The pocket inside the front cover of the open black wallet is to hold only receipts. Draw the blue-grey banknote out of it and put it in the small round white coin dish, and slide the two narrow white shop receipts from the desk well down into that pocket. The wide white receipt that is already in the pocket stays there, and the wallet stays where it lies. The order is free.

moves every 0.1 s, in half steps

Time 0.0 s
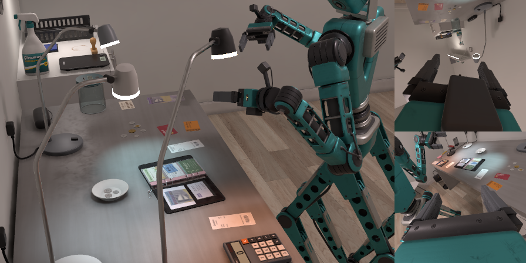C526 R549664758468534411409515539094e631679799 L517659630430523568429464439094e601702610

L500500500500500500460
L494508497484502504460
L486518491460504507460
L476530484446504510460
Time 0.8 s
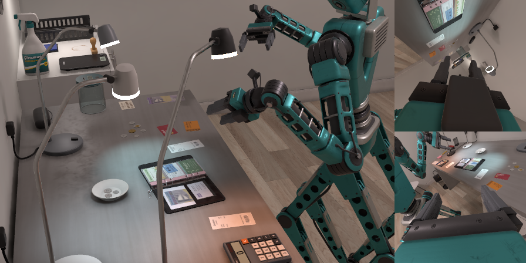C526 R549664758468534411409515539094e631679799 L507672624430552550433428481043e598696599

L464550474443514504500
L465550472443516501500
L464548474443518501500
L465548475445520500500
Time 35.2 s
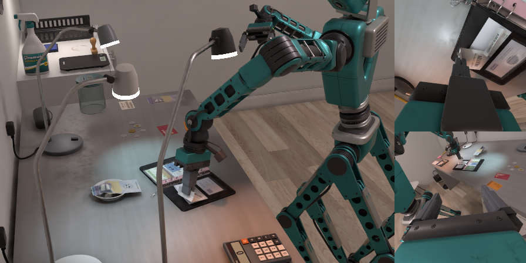C526 R549664758468534411409516539094e631679799 L487717593482597485571523567002e548613584

hold
hold
L507504504503500494500
L511506509507500490500
L511508512510502490500
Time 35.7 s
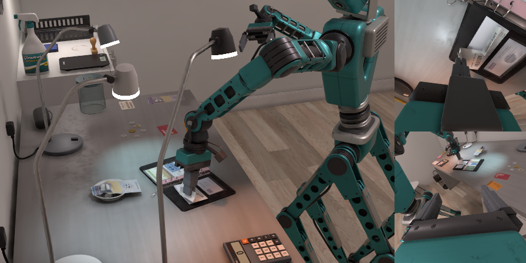C526 R549664758468534411409515539094e631679799 L488718594485598487572519567002e548614584

L512510513509504489500
L512512513507504490500
L511510512507504493500
L507506507
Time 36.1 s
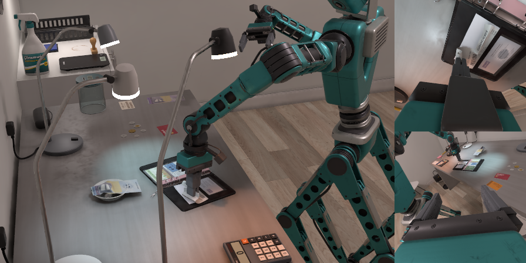C526 R549664758468534411409515539094e631679799 L490720597492599494575510566002e548617583

hold
hold
hold
L500500503500502497500
L496500507502504496500
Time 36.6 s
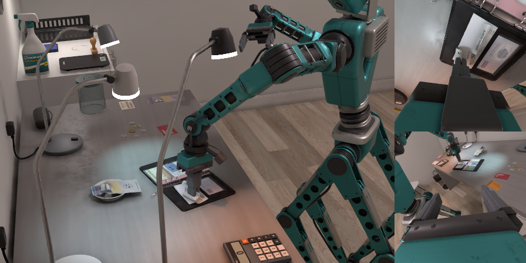C526 R549664758468534411409515539094e631679799 L491720597493600494575509565002e548618582

L496500507504504496500
L498500504
L503500497501498499500
L507500490501494499500
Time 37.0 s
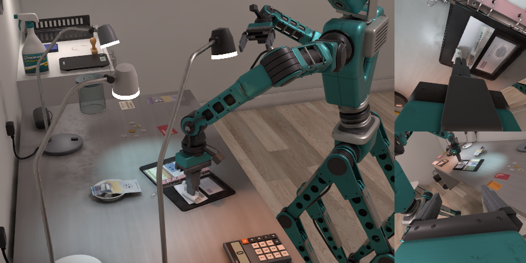C526 R549664758468534411409515539094e631679799 L490720598495600496576506564002e548619582

L507500487500494500500
L506500492500496500500
L500500503500502500500
L494500511500506500500
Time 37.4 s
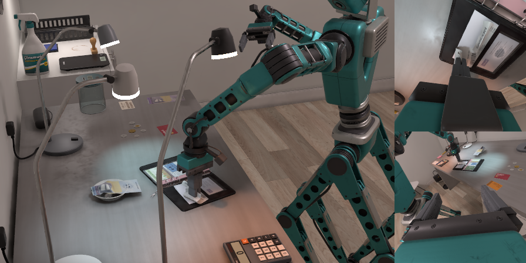C526 R549664758468534411409515539094e631679799 L491720597495600496575506566002e548618582

L493500513500506500500
L496500510500504500500
L500500500
L506500492500498500500
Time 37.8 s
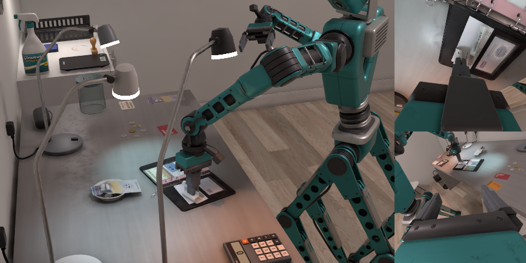C526 R549664758468534411409515539094e631679799 L490720599495600496577507563002e548619582

hold
hold
hold
L486494488497498503500
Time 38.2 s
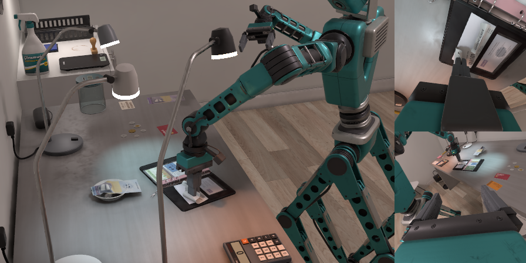C526 R549664758468534411409515539094e631679799 L491720597495600496576507564002e548618582

L475490477494500508500
L472490479494506508500
L472492485496516504500
L473496492499528501500
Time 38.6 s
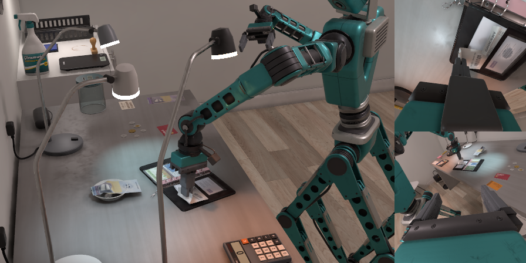C526 R549664758468534411409515539094e631679799 L486718594490599493578513561002e548620582

L476500498500536500500
L480500508500540500500
L484500512499540501500
L485500517499540501500
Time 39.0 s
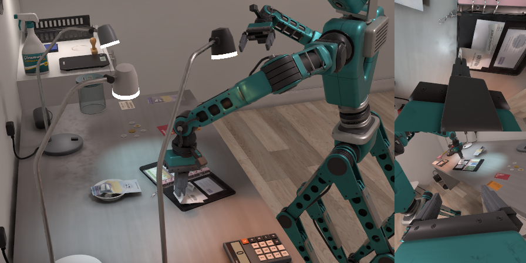C526 R549664758468534411409515539094e631679799 L481718595487599496593513534002e548625581

L487500518500538500500
L493500513500524500500
hold
hold
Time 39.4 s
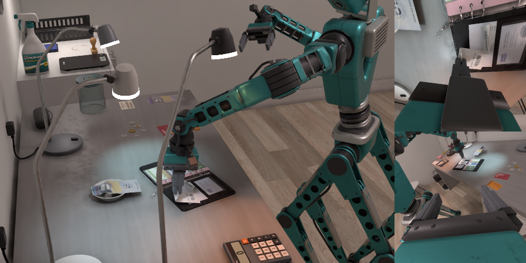C526 R549664758468534411409515539094e631679799 L479718597487599498598513516002e548627581

hold
L507504504501500499500
L514506509502500496500
L515506510500500494500
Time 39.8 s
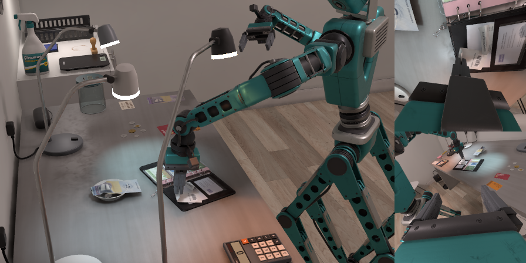C526 R549664758468534411409515539094e631679799 L480719598487599499598513517002e548627581

L515506510500500494500
L515506510502500496500
L517504509502498496500
L511502506
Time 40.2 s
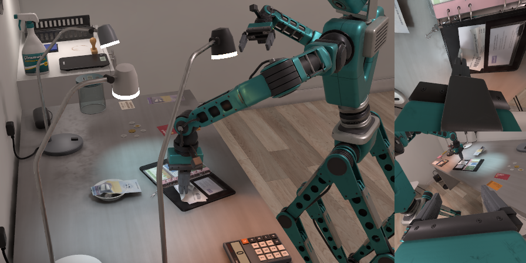C526 R549664758468534411409515539094e631679799 L484720600492600499598508517002e548626581

hold
hold
L503502503500500497500
L507502507502498496500
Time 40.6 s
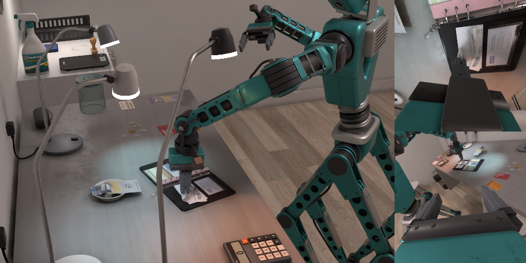C526 R549664758468534411409515539094e631679799 L484720601492600499598508518002e548627581

L510502507502496496500
L511502506502496496500
L508502503500498497500
L504502502
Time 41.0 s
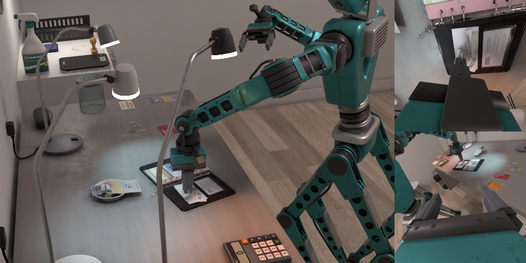C526 R549664758468534411409515539094e631679799 L487721602495600500598505520002e548627581

hold
hold
L489500497502504490500
L478498494503508480500
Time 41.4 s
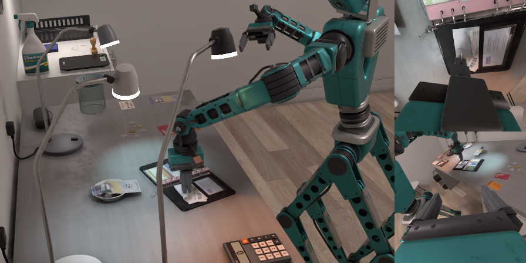C526 R549664758468534411409515539094e631679799 L485720602501600500598499518002e548631580

L479500490503504475500
L486502488504500472500
L490504493505498468500
L493504496505498468500
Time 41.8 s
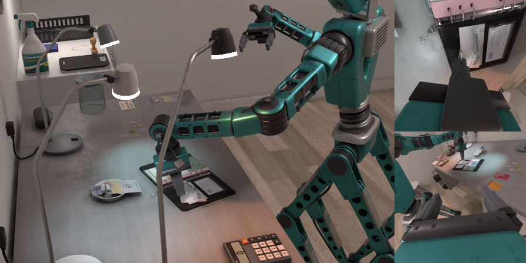C526 R549664758468534411409515539094e631679799 L482721600523597505596476518002e543655588

L497502500503496475500
L500500500502496482500
L501500499502498490500
hold
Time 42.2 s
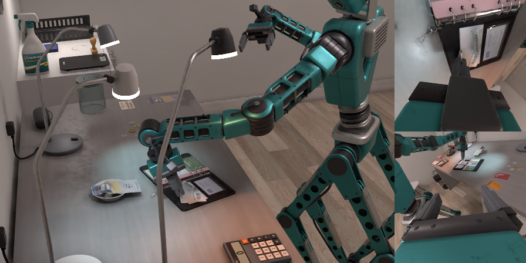C526 R549664758468534411409515539094e631679799 L482721600534594507592465519002e536660597

hold
hold
L492502494498496507500
L483500485497490514500
L487498474495480515500
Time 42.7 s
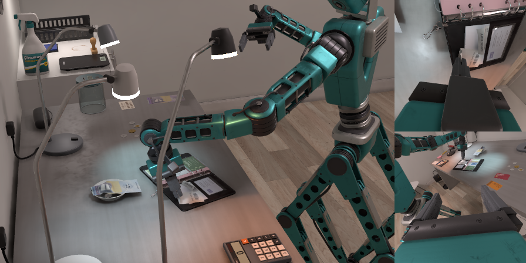C526 R549664758468534411409516539094e631679799 L480721598527596507593472525002e537659595

L495498466495470513500
L504498463497464508500
L508496468498466504500
L507476485501480499500
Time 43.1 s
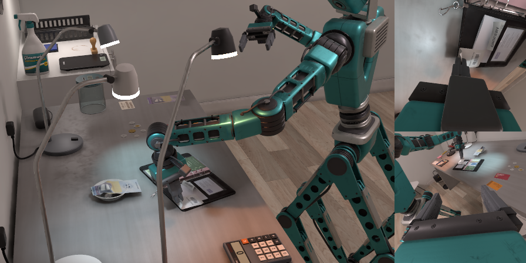C526 R549664758468534411409515539094e631679799 L480720590520597511585477547002e542656589

L508454506506492492500
L516448529507498487500
L524456543507500487500
L531472553507500487500
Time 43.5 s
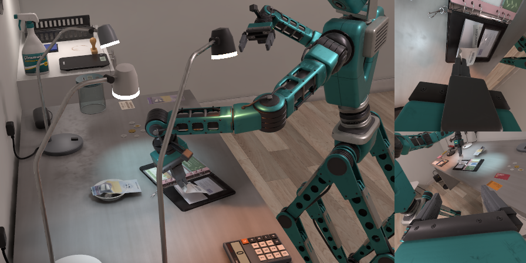C526 R549664758468534411409515538094e631679799 L484710597527595516582468547002e543653587

L535488560507500487500
L535502563509500486500
L532514560507500487500
L528530553504500490500
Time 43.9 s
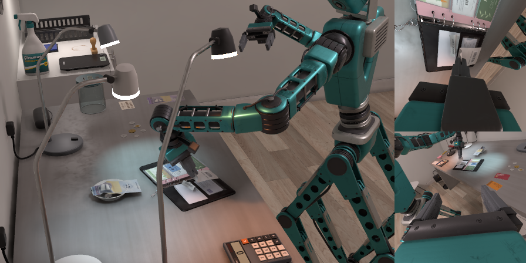C526 R549664758468534411409515538094e631679799 L491710609535591520579459545002e544654586

L523542542503500494500
L515552527
L505550511
L498534504
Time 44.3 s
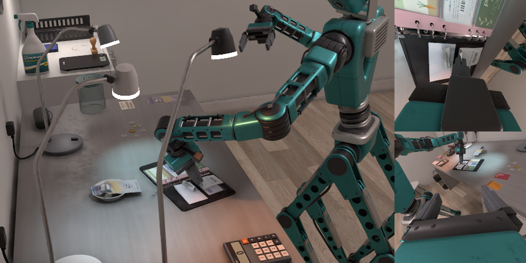C526 R549664758468534411409515539094e631679799 L495722616538590521578457545002e545659588

L493514498
L490506496
L489502491
L488500490
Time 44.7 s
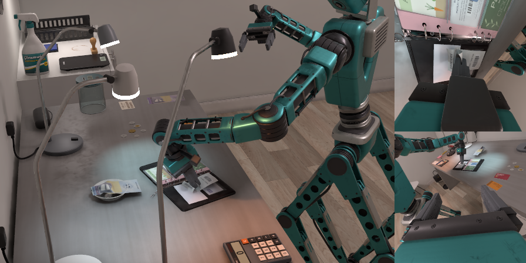C526 R549664758468534411409515539094e631679799 L492723614537590521578457545002e544661590

L487500493
L490500496
L494500497
hold
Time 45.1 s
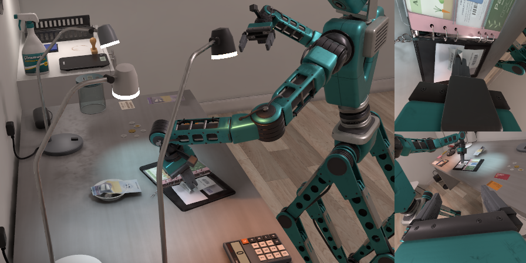C526 R549664758468534411409515539094e631679799 L491723613537590521578457545002e542662591

hold
L497500497
L494500497
L496492498
L500482497
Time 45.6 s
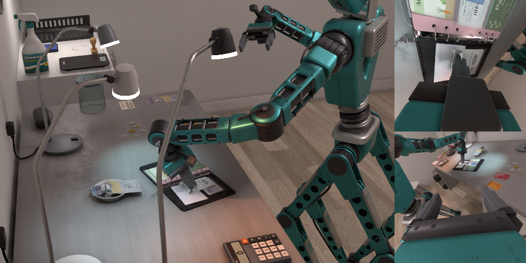C526 R549664758468534411409515539094e631679799 L490723613537590521578457545002e542662592

L500462492500496503500
L498446480497490506500
L488446459497488506500
L479458440496488504500
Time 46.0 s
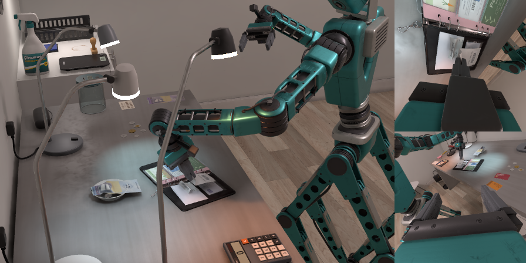C526 R549664758468534411409515539094e631679799 L489712608533592522577461550002e543655587

L471476431496488504500
L468494426496490507500
L469518430490490512500
L472538436484490518500
